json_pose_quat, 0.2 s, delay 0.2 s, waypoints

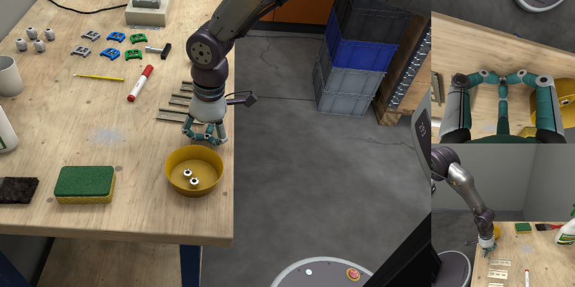R 459 -179 1, 0 0 -100, 27 96 0, 12, tips 0 -13 110, 11 6 110, -11 6 111. Camera 444 342 544, -1 -68 -73, -100 -4 5
{"arm": {"position": [0.459, -0.179, 0.001], "rotation": [0.001, -0.135, -0.991, 0.000], "gripper": 0.012, "thumb": [0.000, -0.013, 0.110], "index": [0.011, 0.006, 0.110], "middle": [-0.011, 0.006, 0.111]}}

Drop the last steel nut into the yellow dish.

{"arm": {"position": [0.459, -0.173, 0.021], "gripper": 0.000, "thumb": [0.000, -0.010, 0.108], "index": [0.004, 0.003, 0.106], "middle": [-0.004, 0.003, 0.107]}}
